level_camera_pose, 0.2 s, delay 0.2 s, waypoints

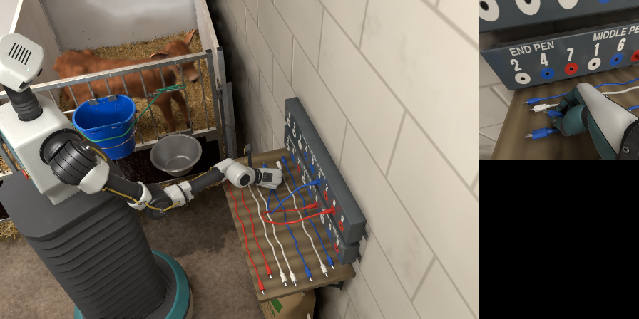R 67 1336 1136, 15 73 67, 98 0 -22, 1, tips 16 35 124, 16 58 126, 7 44 65, -9 40 58, -21 40 53. Base. Camera 1350, -4 74 67, 100 5 0
R517834534515573567598500478001t500500500i500500500m500500500r500500500l500500500 B500500500

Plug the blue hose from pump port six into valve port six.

R518824527527573563590504457000t501517494i503483494m500501497r499501498l500501498
